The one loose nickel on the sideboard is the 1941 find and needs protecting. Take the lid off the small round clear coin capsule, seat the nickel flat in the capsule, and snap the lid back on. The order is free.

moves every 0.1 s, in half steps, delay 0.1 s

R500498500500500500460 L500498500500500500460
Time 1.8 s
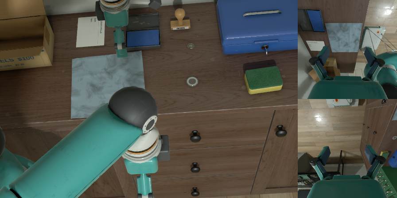C557 R482693327500600500497500600096e432638275 L464716429500600500503500400096e404637395

R503508510508508509460 L510504499500500500460
R509522526519520523460 L527516501500498500460
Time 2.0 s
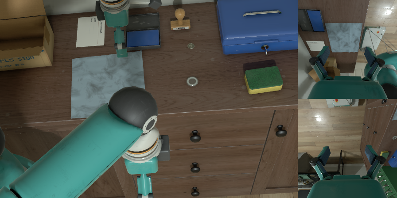C557 R482694327499600501498499600096e432638275 L464716429500600500503500400095e404637395

R519538541526528530500 L548530504500496500460
R527550553529530534460 L564538504500496500463
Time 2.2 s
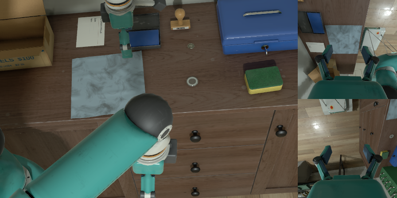C557 R484697331489599510507491599083e436641276 L468718429500600500504500400075e407638396

R528556560530530535460 L572542504
R529558562530530532463 L572544504500498500500
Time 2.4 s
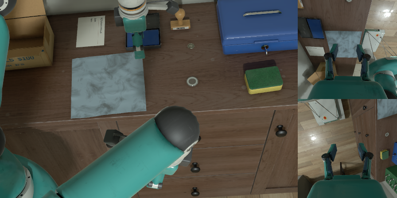C557 R486702336481596519517484597063e442646278 L474722430500600500505500400054e413641399

R529558562530530532500 L571544503
R529558562529530534500 L571546503502496499500
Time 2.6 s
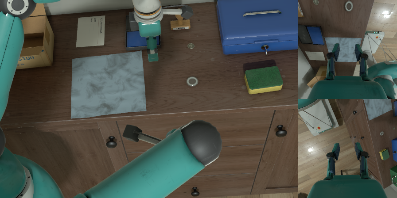C557 R490710344470589536534475591039e449652280 L484728430499600500506500400045e421646401

R532558562530530532500 L569550504
R532556562530530532500 L566552504500496497500
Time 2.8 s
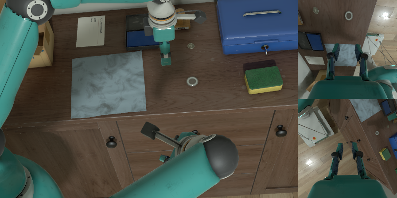C557 R494717351464580548548471583026e455660282 L492734431499600500508500400045e428652402

R531556561530530532500 L562556502
R529556562530530532500 L557562502502498499500
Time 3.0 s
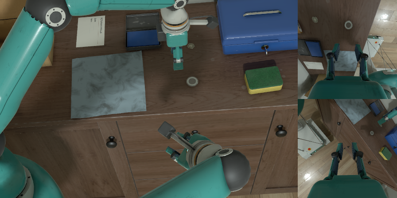C557 R497723358461569561560469574026e460668283 L500740431500600500509500400045e435658403

R530556563530530532500 L544566502502496499500
R532558562530530532500 L528568502
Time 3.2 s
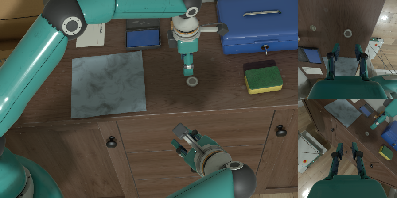C557 R501730365460556572572470563026e464677285 L506748431499600500510500400045e442665404

R526558562529532534500 L513558502499498498500
R520558564529532534500 L503542500500498500500
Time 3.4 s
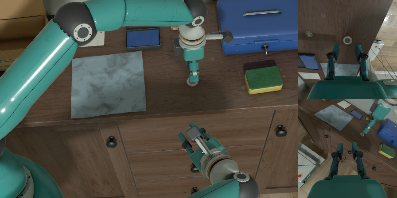C557 R504737371463543582582474551026e467687287 L509756431500600500511500401045e446671404

R513556565530532532500 L500524500502498499500
R506556563530532532500 L499512498
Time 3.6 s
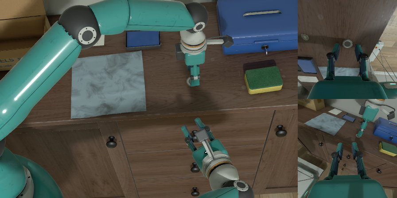C557 R506743379468529590590480538026e468698290 L509760431499600500512500401045e447675405

R500548555530530532500 L497504500
R495536544530530532500
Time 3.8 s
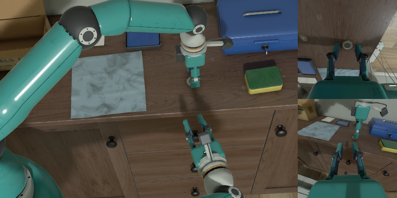C557 R507749385476515596596489526026e468707292 L509761431500600500512500401045e448675405

R498522525521524524500
R498508510509512511500
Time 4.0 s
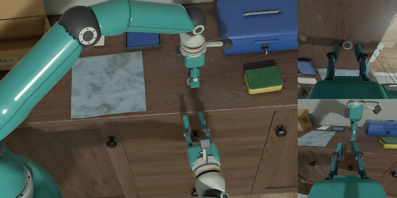C557 R507753389485503599599498515026e467713295 L509762431500600500512500401045e448675405

hold
R498496501
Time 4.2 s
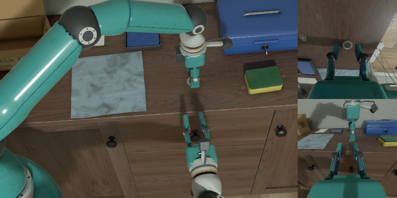C557 R507754390488500599599500512026e466714295 L509761431500600500512500401045e448675405

hold
hold
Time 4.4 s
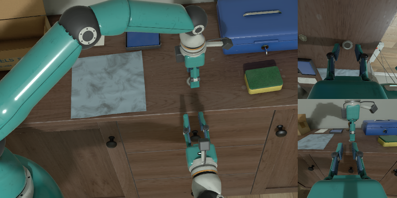C557 R507754390488500599599500512026e466714295 L509761431500600500512500401045e447675405

hold
hold
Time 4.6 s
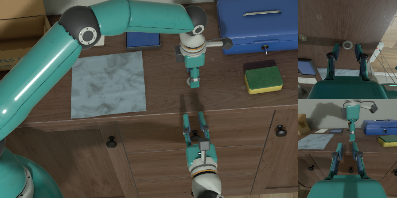C557 R507754390488500599599500512026e466714295 L509761431500600500512500401045e447675405

hold
R497494500 L498494501
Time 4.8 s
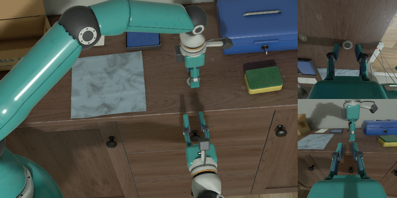C557 R507754390488500599599500512026e466714295 L509761431500600500512500401045e447675405

hold
hold
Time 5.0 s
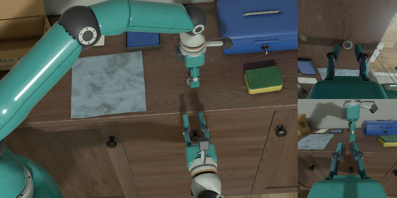C557 R507753390488500599599500512026e466713295 L509761431500600500512500401045e447675405

hold
L496510498
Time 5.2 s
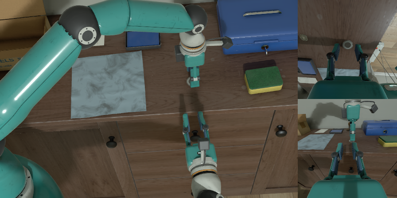C557 R507753390488500599599500512026e466713295 L509761431500600500512500401045e447675405

L495524497
L496522498
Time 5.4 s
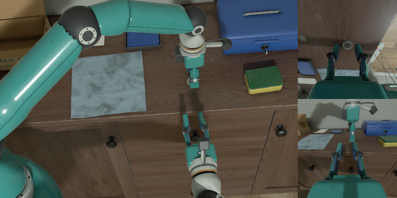C557 R507753390488500599599500512026e466713295 L508763431500600500512500401045e447675405

L497512500
hold
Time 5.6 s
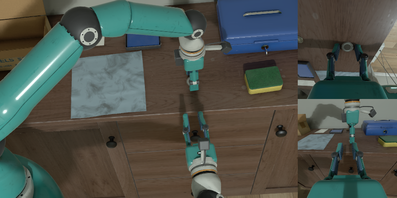C557 R507753390488500599599500512026e466713295 L508765431500600500512500401045e448676405

hold
L498498501500500500481
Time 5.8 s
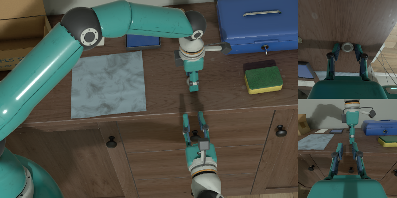C557 R507753390488500599599500512026e466713295 L508766431500600500512500401045e448677406

hold
hold
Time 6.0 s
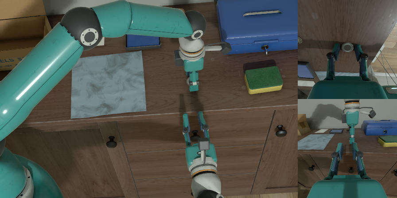C557 R507753390488500599599500512026e466713295 L508766431500600500512500401042e448677406

hold
hold
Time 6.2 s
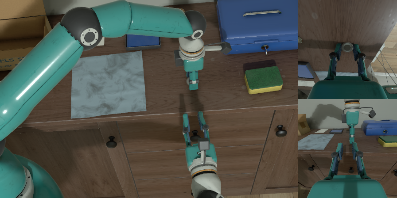C557 R507753390488500599599500512026e466713295 L508766431500600500512500401034e448677406

hold
hold
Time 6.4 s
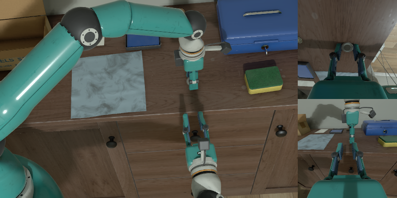C557 R507753390488500599599500512026e466713295 L508766431500600500512500401034e448677406

hold
L498472494
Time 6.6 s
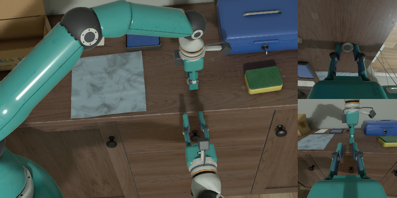C557 R507753390488500599599500512026e466713295 L508766431500600500512500401034e448677406

L498446486
L499428464
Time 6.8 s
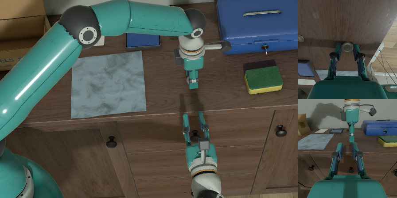C557 R507753390488500599599500512026e466713295 L508762430500600500512500401034e447675405

L498424442500500500490
L497428429
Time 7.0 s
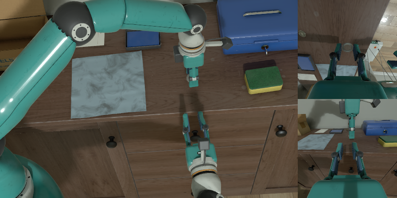C557 R507753390488500599599500512026e466713295 L508754425500600501512501401034e446670403

L496436422
L496448415
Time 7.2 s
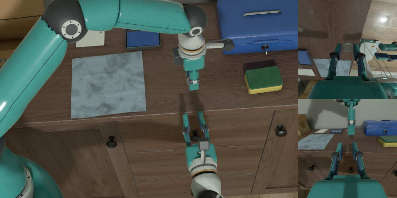C557 R507753390488500599599500512026e466713295 L508747417500600501512501401034e443663399

L496464409
L496486409
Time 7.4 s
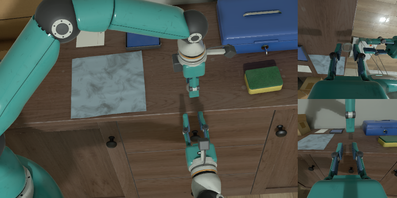C557 R507753390488500599599500512026e466713295 L507743410500600501512501401034e442658395

L497504416
L498520442
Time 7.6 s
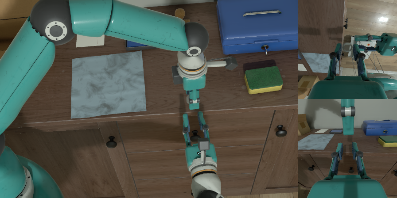C557 R507753390488500599599500512026e466713295 L507741397500600501512501401034e441654391

L498528470
L498524488
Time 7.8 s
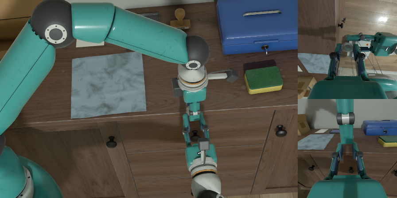C557 R507753390488500599599500512026e466713295 L507743392500600501512501401034e442654389

L499512498
L498502501
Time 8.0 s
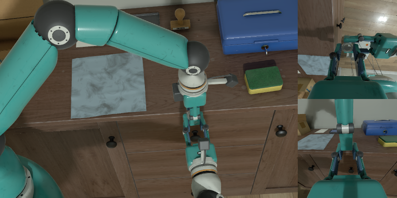C557 R507753390488500599599500512026e466713295 L507747391500600500512500401034e443654389

L498500501
hold
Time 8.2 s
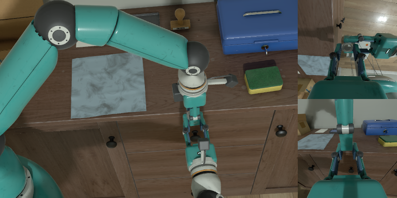C557 R507754390488500599599500512026e466713295 L507747391500600500512500401034e443655389

hold
hold
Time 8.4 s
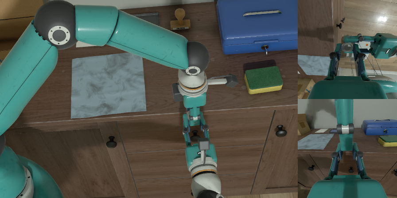C557 R507754390488500599599500512026e466713295 L507747391500600500512500401034e443655389

R499496498500500500515 L500498500
hold
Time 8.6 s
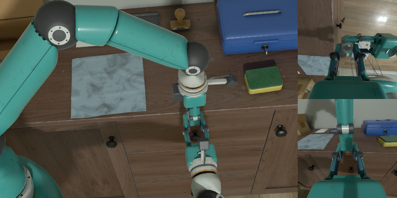C557 R507754390488500599599500512026e466713295 L507747391500600500512500401034e443655389

hold
R497496500
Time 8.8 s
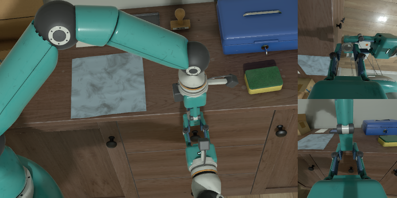C557 R507753390488500599599500512029e466713295 L507747391500600500512500401034e443655389

hold
hold
